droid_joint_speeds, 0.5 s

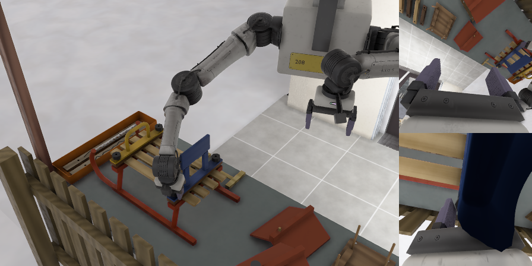R joints 64 38 -83 49 -96 85 11, 580 -415 203, -27 1 -96, 3 100 0, 44. L joints 110 16 -95 70 108 -97 54, 599 63 625, 0 0 -100, 0 -100 0, 94. Torso joints 523. Base. Camera 1547 21 1298, -75 -26 -62, -31 95 -2

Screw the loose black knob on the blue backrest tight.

[0.00, 0.00, 0.01, -0.01, 0.01, 0.00, 0.03, 0.75, 0.00, 0.00, 0.00, 0.00, 0.00, 0.00, 0.00, 0.00, 0.000, 0.000, 0.000, 0.000]
